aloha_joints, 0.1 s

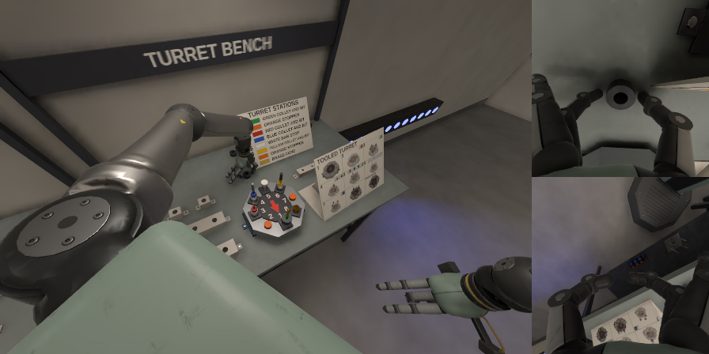R joints 112 60 -123 134 -70 1 40, 372 -263 202, -3 5 -100, -51 86 6, 18, tips 0 -19 129, 23 102 129, 0 17 131, -23 102 129. L joints 81 40 -124 51 -54 18 -102, 593 468 21, -1 0 -100, 86 -51 -1, 51, tips 0 35 144, 23 -100 132, 0 -34 146, -23 -100 132. Torso joints 845. Base. Head 32 50. Camera 120 42 747, 54 34 -77, 54 -84 0
[1.415, 0.702, -2.161, 0.890, -0.942, 0.311, -1.778, 0.40, 0.000, 0.035, 0.144, 0.023, -0.100, 0.132, 0.000, -0.034, 0.146, -0.023, -0.100, 0.132, 1.956, 1.044, -2.148, 2.338, -1.225, 0.017, 0.699, 0.15, 0.000, -0.019, 0.129, 0.023, 0.102, 0.129, 0.000, 0.017, 0.131, -0.023, 0.102, 0.129, 0.845, 0.000, 0.000, 0.000, 0.566, 0.872]

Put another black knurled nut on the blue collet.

[1.417, 0.703, -2.160, 0.894, -0.943, 0.310, -1.776, 0.41, 0.000, 0.036, 0.145, 0.023, -0.103, 0.129, 0.000, -0.033, 0.146, -0.023, -0.103, 0.129, 1.956, 1.044, -2.148, 2.338, -1.225, 0.017, 0.699, 0.14, 0.000, -0.019, 0.129, 0.023, 0.102, 0.129, 0.000, 0.017, 0.131, -0.023, 0.103, 0.129, 0.845, 0.000, 0.000, 0.000, 0.566, 0.872]
